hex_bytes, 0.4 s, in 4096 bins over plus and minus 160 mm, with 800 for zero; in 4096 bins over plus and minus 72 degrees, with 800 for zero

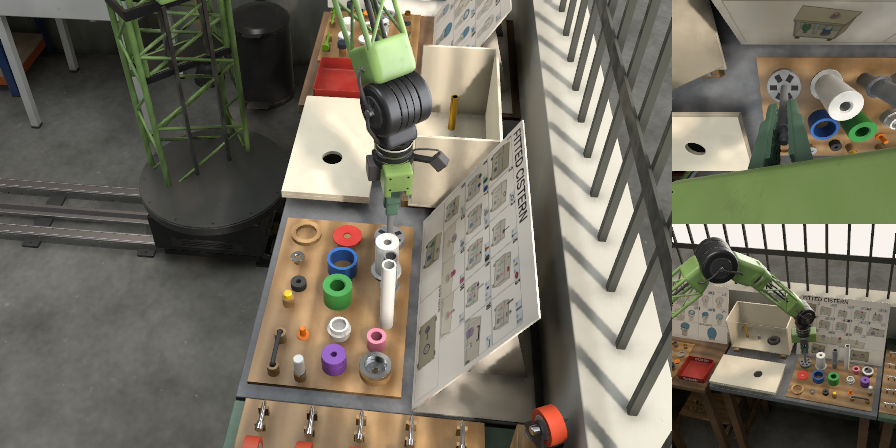R 81 930 951, 0 100 0, 13 0 -99, 10. Base. Camera 1819, -1 71 70, 100 2 0

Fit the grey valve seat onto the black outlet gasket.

8028075AE800800800FFF800800800
